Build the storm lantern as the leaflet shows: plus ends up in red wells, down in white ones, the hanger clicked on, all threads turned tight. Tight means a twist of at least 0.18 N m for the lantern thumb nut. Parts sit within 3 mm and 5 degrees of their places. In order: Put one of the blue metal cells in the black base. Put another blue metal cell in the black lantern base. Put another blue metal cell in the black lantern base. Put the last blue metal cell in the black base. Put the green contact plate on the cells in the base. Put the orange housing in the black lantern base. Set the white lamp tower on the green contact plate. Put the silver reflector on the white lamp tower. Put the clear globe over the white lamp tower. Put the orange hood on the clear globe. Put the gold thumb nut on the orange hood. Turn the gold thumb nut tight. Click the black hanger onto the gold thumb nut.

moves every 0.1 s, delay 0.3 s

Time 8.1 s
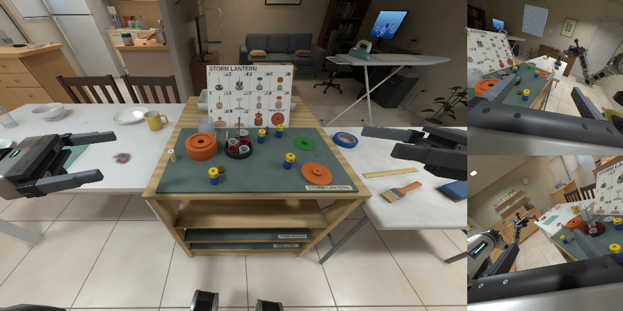C544 R562540307406507534535533588110e600589240 L440550308594507534534497406110e403591235 E507544

hold
R500497500 L500497500
R500491500e500491500 L500491500e500491500
R500482500e500482500 L500482500e500482500
R500476500e501477501 L500476500e499477501
R500475500e502477502 L500475500e498478502
R500477500e501479501 L500477500e499479501
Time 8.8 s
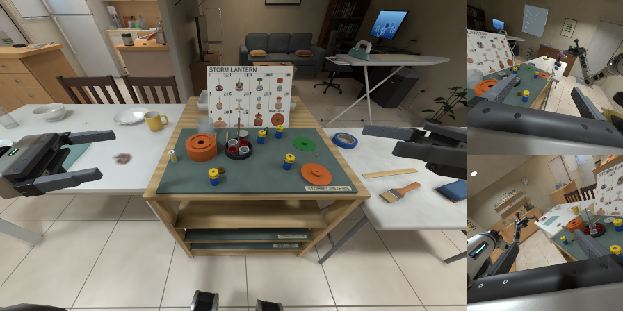C544 R562540307406507534535533588110e600589241 L440549308594507534534497406110e403591235 E507544

R500480500e500480500 L500480500e500480500
R500483500e498482498 L500483500e502481498
R500490500e496486496 L500490500e504485497
hold
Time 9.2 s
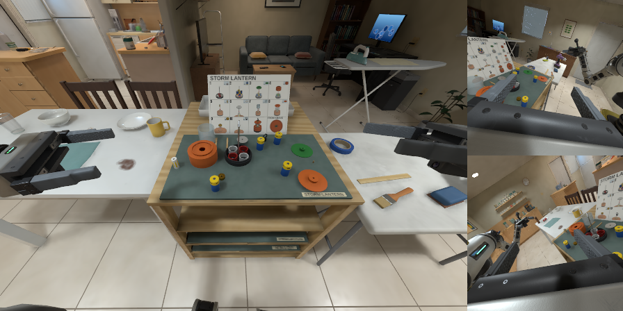C544 R562539307406507534535533588110e601589241 L440548308594507534534497406110e402591236 E507544

L500500500
hold
hold
hold
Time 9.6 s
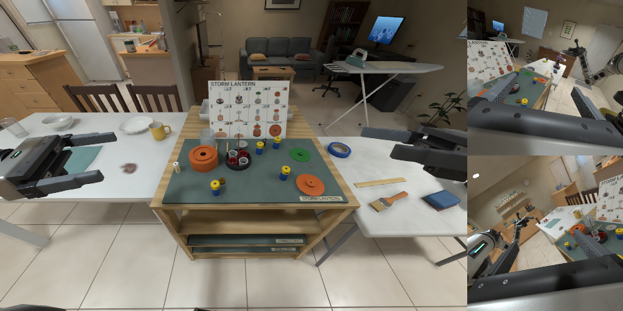C544 R562541307406507534535533588110e600590240 L440550308594507534534496406110e403591235 E507544

L502501501494500499500
L504503502487499497500
L507504504480499494500
L509505505474498492500
L510504509468497490500
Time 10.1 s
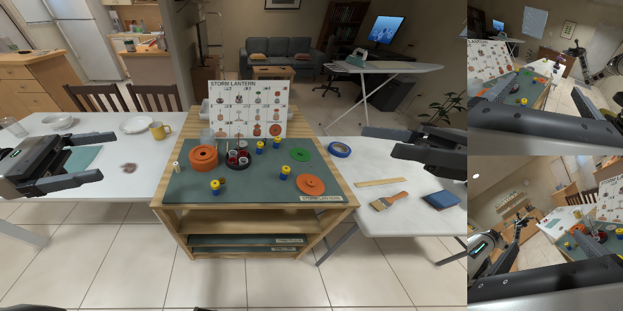C544 R562540307406507534535533588110e600589240 L441550308594508534534490407110e402590234 E507544

L510502512464495487500
L510500516463494485500
L511498518464493484500
L510496521465491482500
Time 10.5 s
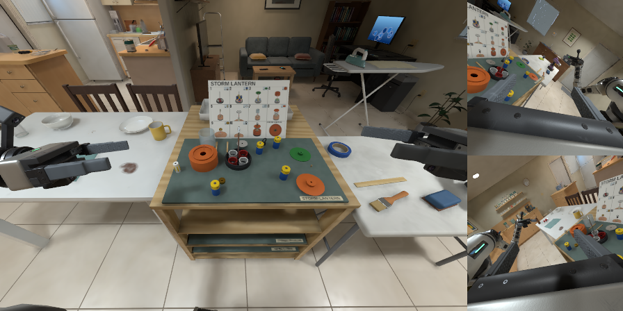C544 R562540307406507534535533588110e600589241 L445552311594509533533449421110e397586233 E507544

L508493524465490481500
L507491527466490478500
L506489529468489476500
L503487532469488473500
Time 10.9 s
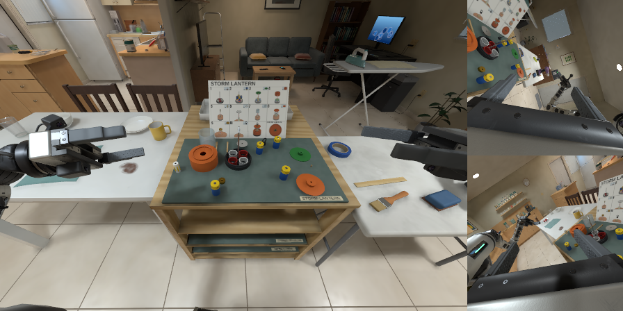C544 R562540307406507534535533588110e600589241 L449551320592505540521409464110e391581235 E507544

L501485535470487471500
L497483539472485468500
L494483542475484467500
L494488541482483474500
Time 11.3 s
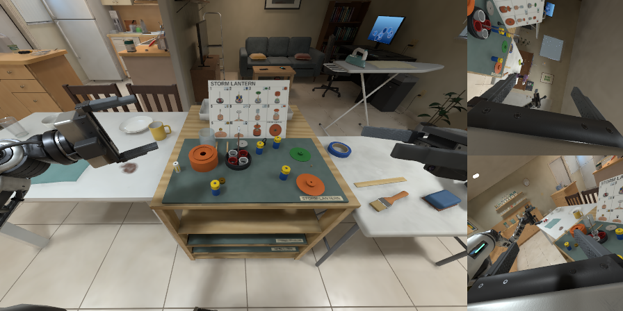C544 R562540307406507534535533588110e600589241 L452546333584495554485402513110e386575240 E507544

L497494537488482484500
L499498528499483501500
L499498519511484518500e488450524
L490493517517480526500e496470518
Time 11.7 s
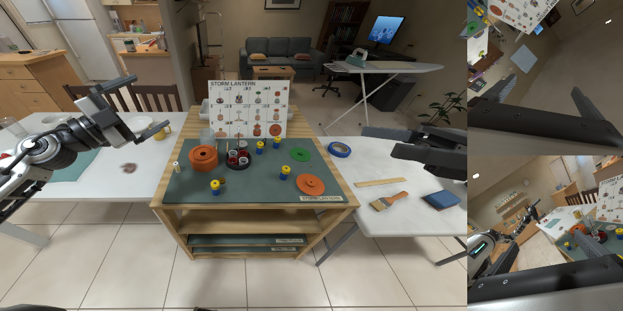C544 R562540307406507534535533588110e600589240 L450541351564484575442425533110e378559250 E507544

L478490518517474527500
L473496516512473531500
L474507513506475536500
L477517508499479539500
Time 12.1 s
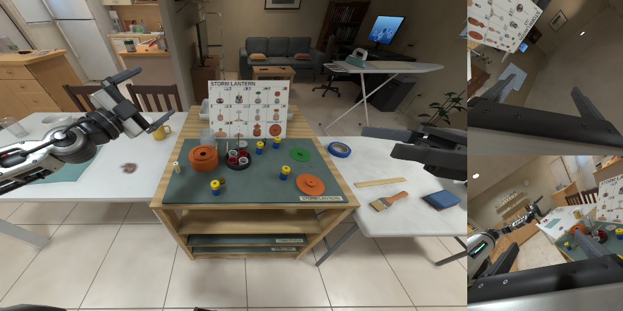C544 R562541307406507534535533588110e600589240 L447539360544484588457410505110e375544258 E507544

L482524504493483541500
L488528499489489543500
L495532494486496543500
L505534489484505542500
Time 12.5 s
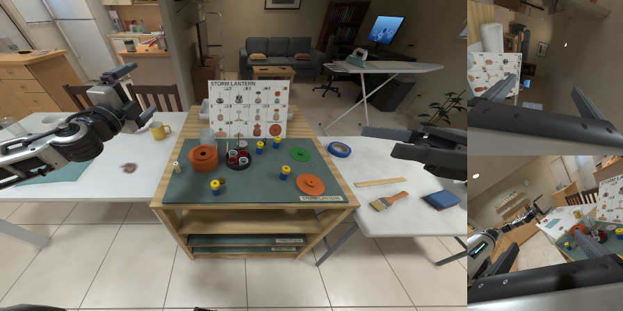C544 R562540307406507534535533588110e600589240 L436543365517495598511401493110e375542261 E507544

L514535484483513540500
L523533478483520537500
L527530472484526534500
L528524470488529533500
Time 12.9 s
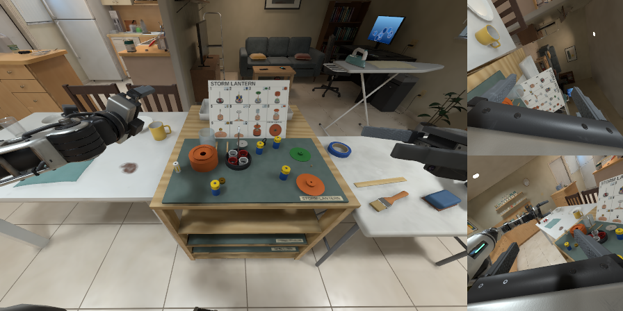C544 R562540307406507534535533588110e600589241 L436557361510524596568428511110e375540262 E507544

L526517472493530531500
L521510477497527526500
L515505483501523520500
L509503489502516514500
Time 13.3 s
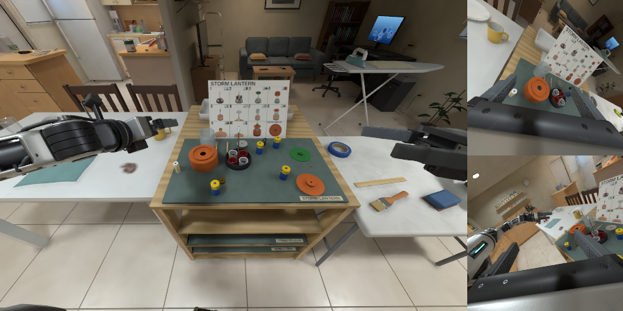C544 R562540307406507534535533588110e600589241 L447569350525552582595472489110e375538263 E507544

L505501494501509508500
L503500497500505504500
hold
hold
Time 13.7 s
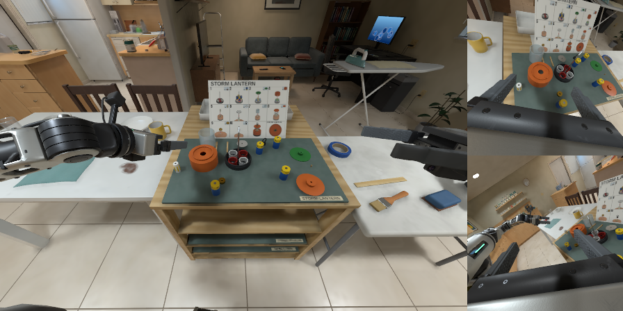C544 R562540307406507534535533588110e600589241 L453571343532559574592498461110e375538263 E507544

hold
hold
Re505497495
Re518489484
Re528480476
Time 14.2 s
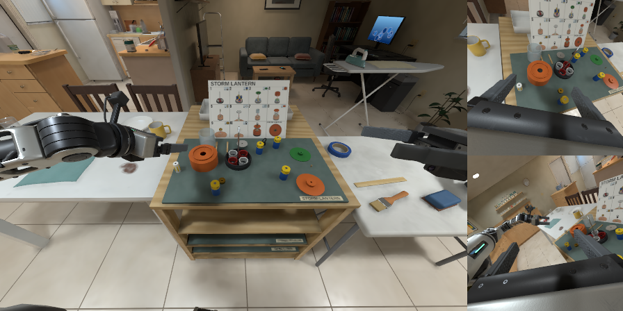C544 R562540307406507534535533588110e600589241 L453571342533560573591500458110e375538263 E507544

Re529475474 L500500500
Re527472475
Re526470478
Re524468480
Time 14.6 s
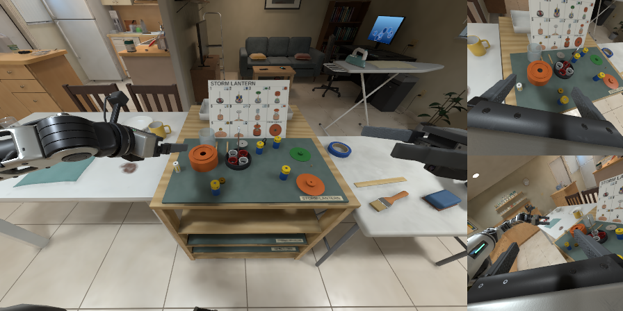C544 R562540307406507534535533588110e610582232 L453571342533560573591500458110e375538263 E507544

Re521467483
Re518466485
Re516466487
Re514466490
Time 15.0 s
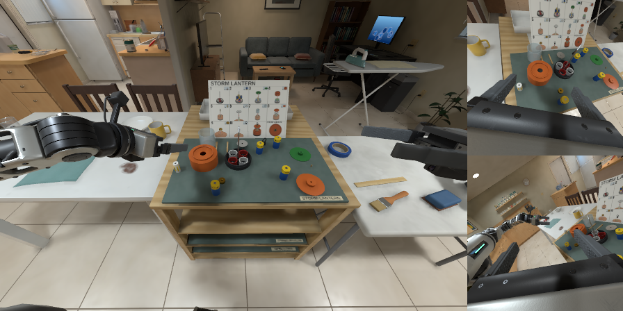C544 R562540307406507534535533588110e620568223 L453571342533560573591500458110e375538263 E507544

Re511468493
Re508472495
hold
hold
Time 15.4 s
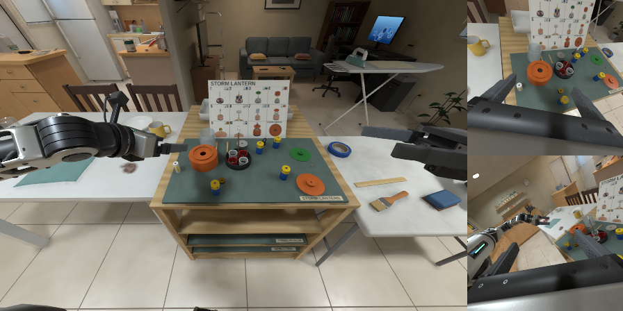C544 R562540307406507534534533588110e626553219 L453571343533560573591500458110e375538263 E507544

hold
R493500501498502502500
R484500502497505505500
R478501508495510509500
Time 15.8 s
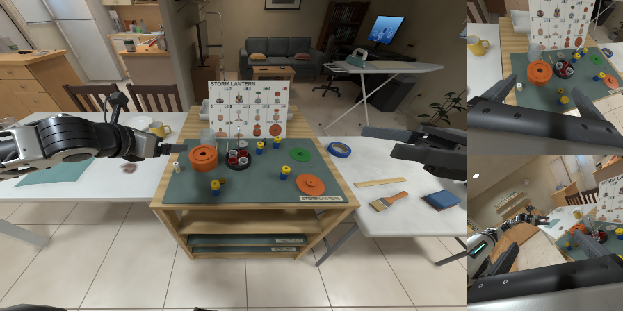C544 R562541307406507534535533588110e627550218 L453571342533560573591500458110e375538263 E507544

R477502516493516511500e500501497
R483505524491522511500
R491507528491525511500
R502501527495525511500
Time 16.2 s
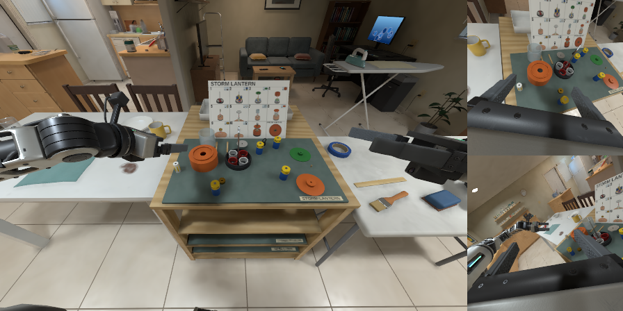C544 R553541310412499547542544579110e627551217 L453571342533560573591500458110e375538263 E507544

R510495525500524509500
R516498523503523504500
R519505521502523498500
R519510518501523491500
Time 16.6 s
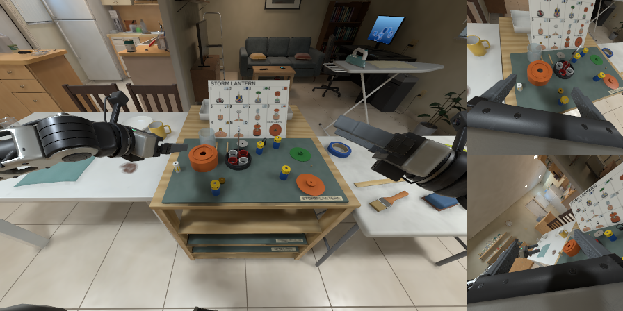C544 R553541322435492576559557557110e627551219 L453571342533560573591500458110e375538263 E507544

R519512515501523487500
R525514513499524488500
R531517511495525490500
R532524507489523489500
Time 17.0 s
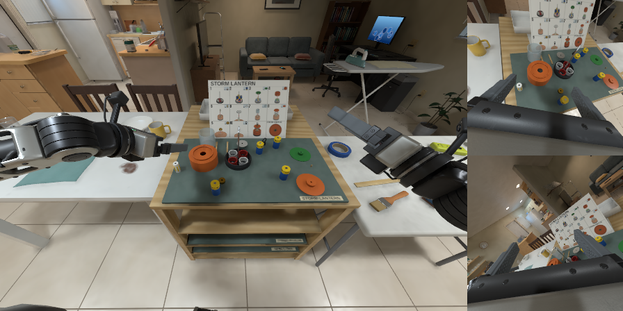C544 R561545330464494593581548535110e629547224 L453571342533560573591500458110e375538263 E507544

R528531503484518488500
R514535499480508486500
R499537495477498484500
R490535492476490484500
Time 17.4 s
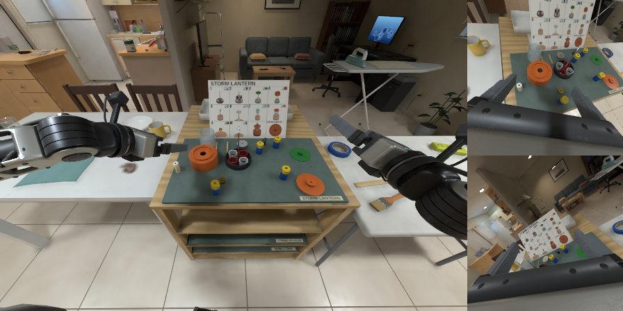C544 R574555333496511599594535500110e628549229 L453571342533560573591500458110e375538263 E507544

R487530490476485486500
R491519491480484488500
R496509494486485490500
R501502498491488492500
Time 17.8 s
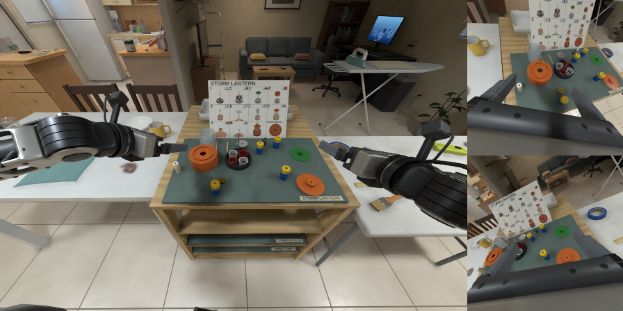C544 R571569330492546589599512502110e629547233 L453571342533560573591500458110e375538263 E507544

R504498501495492494500
hold
R501499501500499499500
R500499500
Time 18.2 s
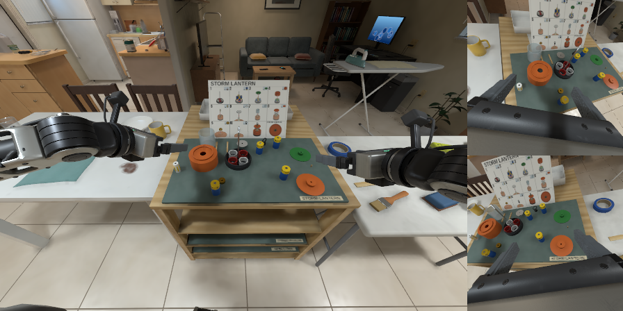C544 R571571329484560578598501519110e629543234 L453571342533560573591500458110e375538263 E507544

hold
hold
hold
B504500503
B516500510
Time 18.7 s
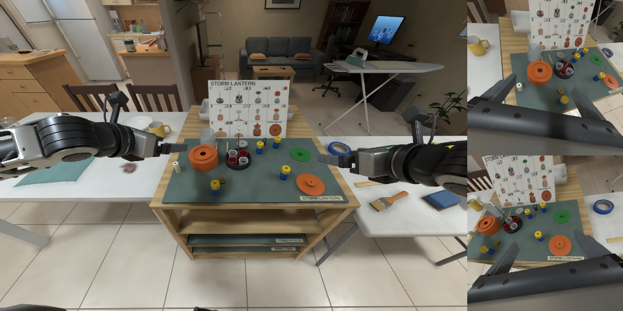C544 R571571329484560578598500520110e629542234 L453571342533560573591500458110e375538263 E507544

B532501520
B545501528
R499502503 L499502503 B549501531
B545501529
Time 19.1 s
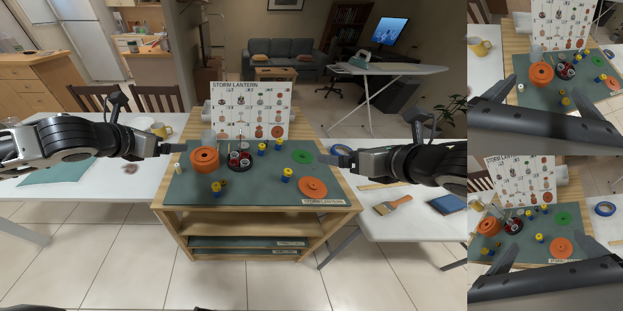C543 R571571329484560579598500520110e629543234 L453570343533560573591500458110e375538264 E507544

B533501522
B517500511
hold
R501498497 L501498497
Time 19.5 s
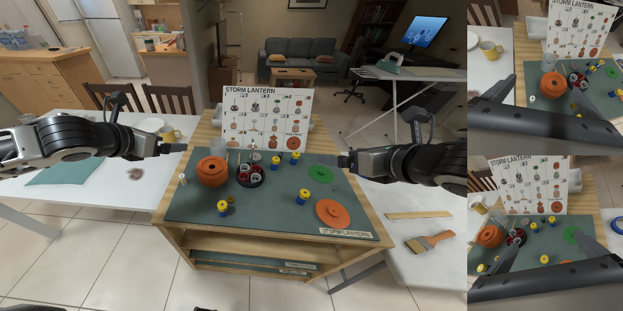C544 R571571329484560578598500520110e629543233 L453571342533561572591500458110e375537262 E507544

hold
hold
hold
hold
